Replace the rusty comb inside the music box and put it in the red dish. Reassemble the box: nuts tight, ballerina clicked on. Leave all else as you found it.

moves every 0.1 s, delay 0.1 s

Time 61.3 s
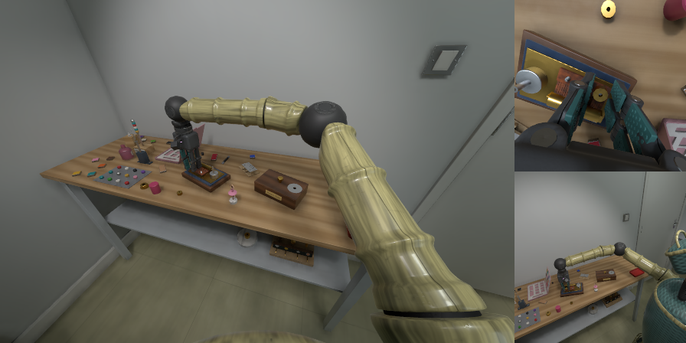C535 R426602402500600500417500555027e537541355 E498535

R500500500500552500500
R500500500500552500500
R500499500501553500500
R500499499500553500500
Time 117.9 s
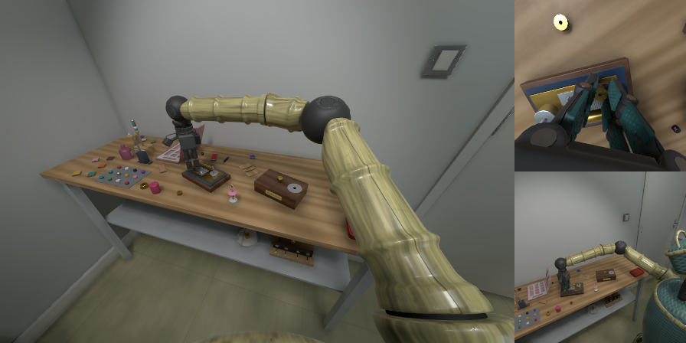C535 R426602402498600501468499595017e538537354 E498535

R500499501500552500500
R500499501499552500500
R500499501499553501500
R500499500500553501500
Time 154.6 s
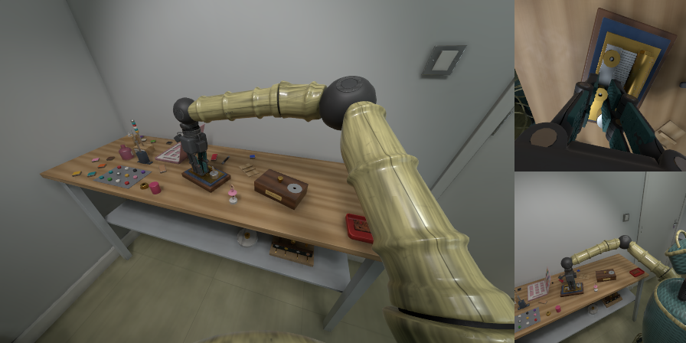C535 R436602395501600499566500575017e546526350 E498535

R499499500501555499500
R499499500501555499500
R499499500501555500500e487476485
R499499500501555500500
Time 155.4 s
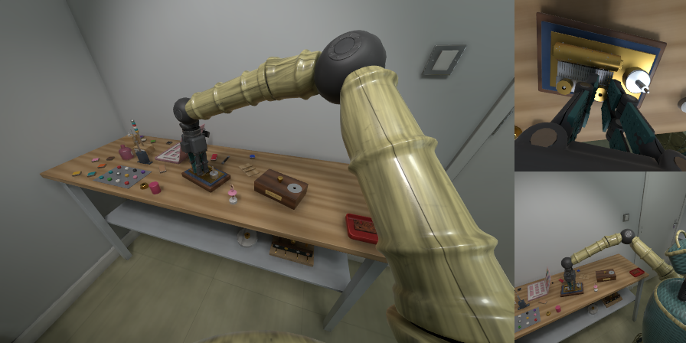C535 R436602395500600499576499435017e536508338 E498535

R499499500501543499500
R499499500501521500500
R499499500500505500500
hold
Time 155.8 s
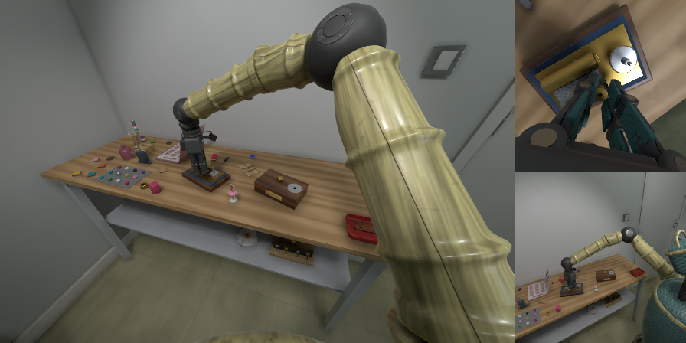C535 R436602395501600500516499401017e531502333 E498535

hold
R499499500500488500510
R499499500500474500500
R499499500499460501500
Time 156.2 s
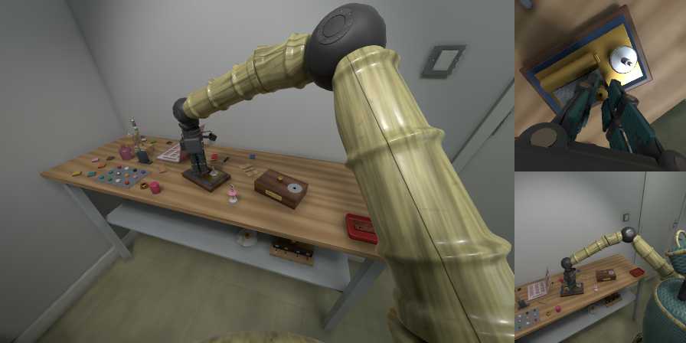C535 R436602395501600499518499402017e531503333 E498535

R500499500499449501500
R500499500499445501500
R500499500499444501500e515520515
R500501500499444500500
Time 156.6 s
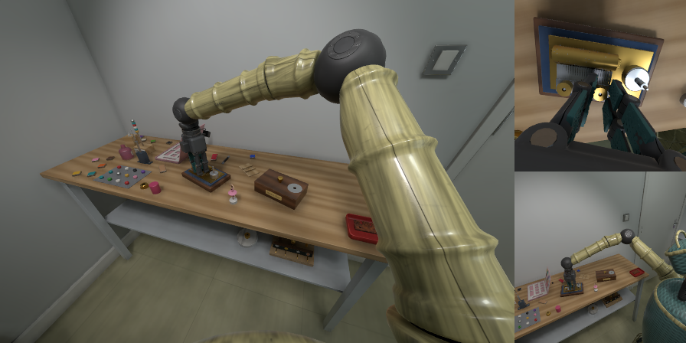C535 R436602395501600500579499439027e538510340 E498535

R500501500500444500500
R500500500499445501500
R500500500499445501500
R500500500500446500500
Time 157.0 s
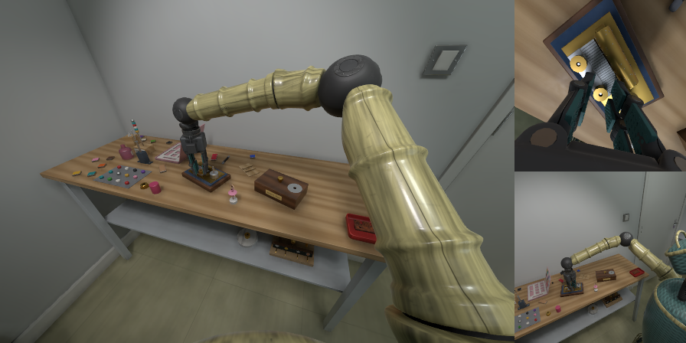C535 R436602395501600499598499518027e543519346 E498535

R499500499500447500500
R500500499499448500500
R500501500499448500500
R500500500499447500500
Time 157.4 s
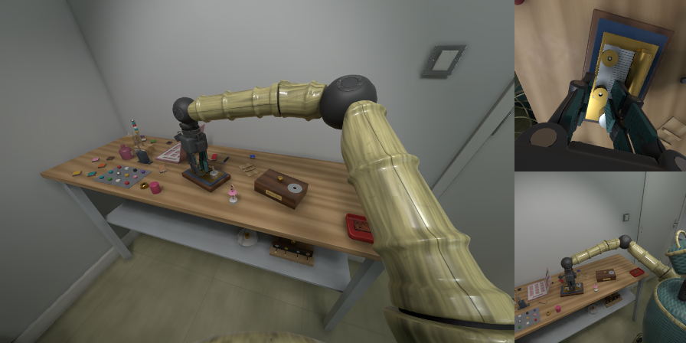C535 R436602395501600500555500583027e546527350 E498535

R499500500499448500500
R500500500500448500500
R500500499500447500500
R500500499499447500500
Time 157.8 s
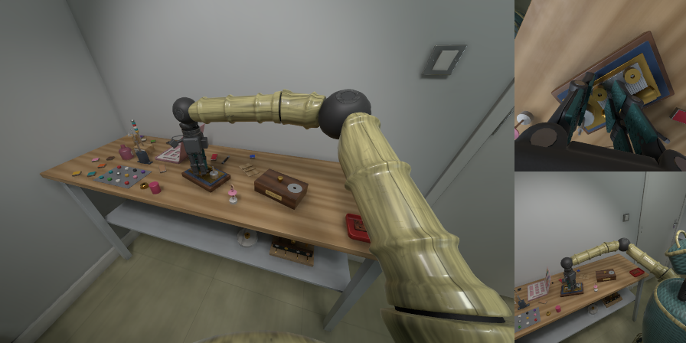C535 R436602395501600500480501598027e548535353 E498535

R500500500499448500500
R500500500499448501500
R500500500499448500500
R500500500500447500500
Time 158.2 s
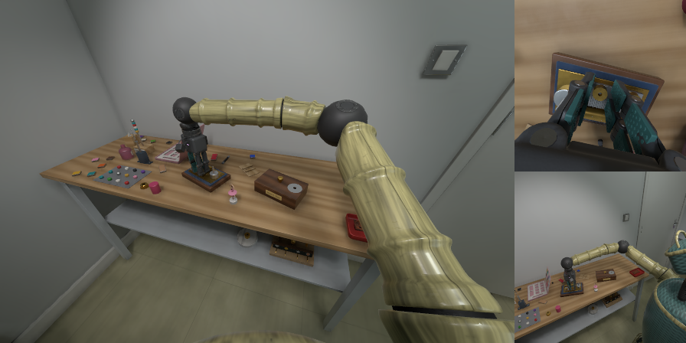C535 R436602395501600499416501554027e550541356 E498535

R499501500500447500500
R500500499499448500500
R500500500499448500500
R499500500500458500485
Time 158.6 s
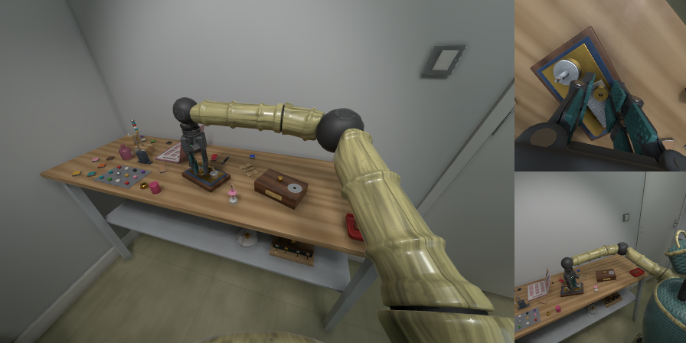C535 R436602395501600499402501478027e550546357 E498535

R500500500500488500500
R500499499500518500500
R500499500501538500500
R500499500501549500500
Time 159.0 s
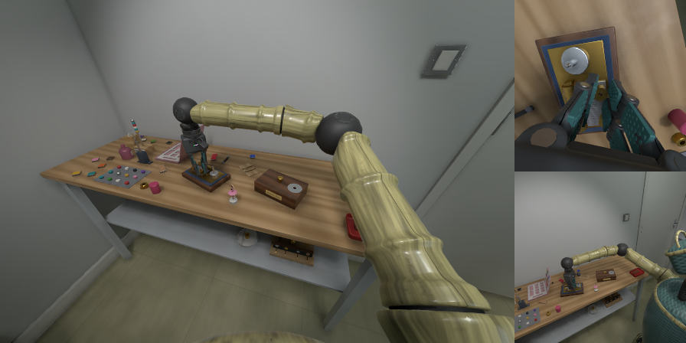C535 R436602395501600499410500457018e550548358 E498535

R500500500500553500493
R500500500500552499504
R500500500501552499500
R500500500501553499500
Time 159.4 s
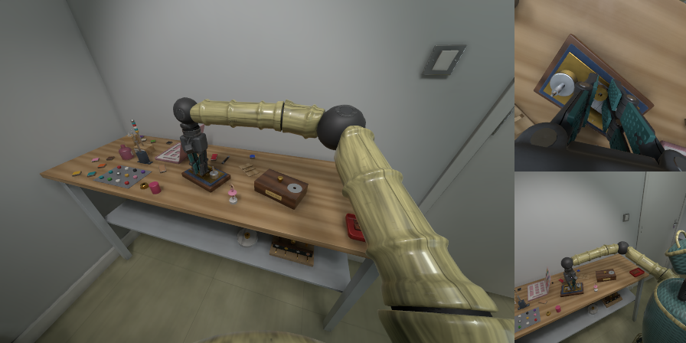C535 R436602395501600499405501531017e550543356 E498535

R500500500501553500500
R500499500501552500500
R499499500501552500500
R499499500501553499500
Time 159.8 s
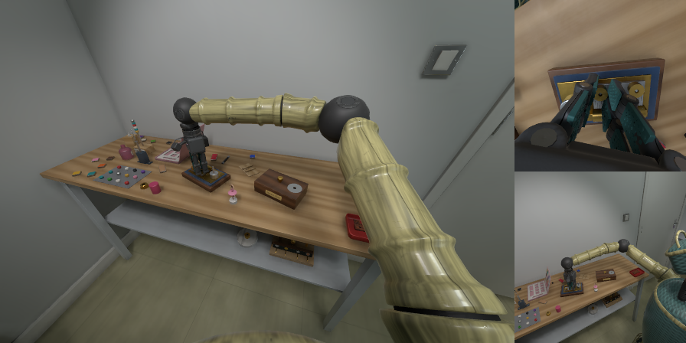C535 R436602395501600499455501589017e549537354 E498535

R499499500501553499500
R499499500501553500500
R500499500501552500500
R500499500501552500500
